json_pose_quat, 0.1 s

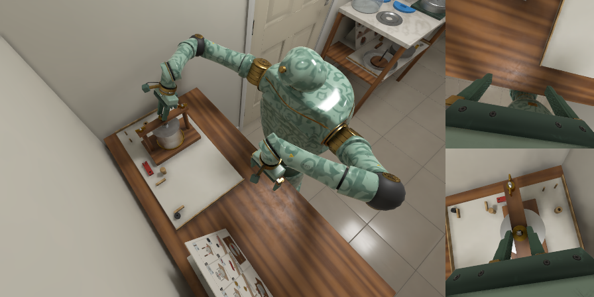R 563 -336 228, 44 1 -90, 0 -100 -1, 30. L 399 139 212, -1 0 -100, 1 -100 0, 110. Base. Camera 709 317 1004, -28 -40 -87, -80 61 -2
{"right": {"position": [0.563, -0.336, 0.228], "rotation": [0.003, -0.974, 0.000, -0.228], "gripper": 0.030}, "left": {"position": [0.399, 0.139, 0.212], "rotation": [0.002, -1.000, -0.005, 0.004], "gripper": 0.110}, "base": [0.000, 0.000, 0.000]}

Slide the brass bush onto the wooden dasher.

{"right": {"position": [0.563, -0.337, 0.222], "gripper": 0.020}}
